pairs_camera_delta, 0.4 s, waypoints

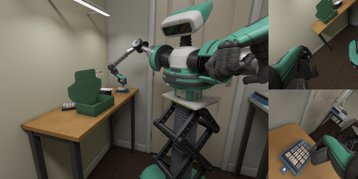R -117 -40 1384, 0 92 39, 100 1 -1, 0, tips 29 50 85, 17 51 126, 6 44 80, -10 40 73, -23 39 69. L 209 -9 289, -1 97 25, 91 11 -39, 16, tips 17 -25 107, 17 -69 108, 7 -43 74, -10 -40 66, -21 -39 60. Base. Camera 392, 0 -97 -26

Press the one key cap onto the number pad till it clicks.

R: position x=+0 y=+4 z=+1 thumb thumb_x=-8 thumb_y=-6 thumb_z=-4 index index_x=+0 index_y=-3 index_z=-1 middle middle_x=+0 middle_y=-1 middle_z=-6 ring ring_x=+0 ring_y=+0 ring_z=-7 little little_x=+1 little_y=-1 little_z=-9 | L: position x=+0 y=+0 z=+0 grip=-1 thumb thumb_x=+0 thumb_y=+0 thumb_z=+0 index index_x=-1 index_y=+0 index_z=+0 middle middle_x=+0 middle_y=+0 middle_z=+0 ring ring_x=+0 ring_y=+0 ring_z=+0 little little_x=+0 little_y=+0 little_z=-1 | base forward=+0 left=+0 turn_left=+0.0
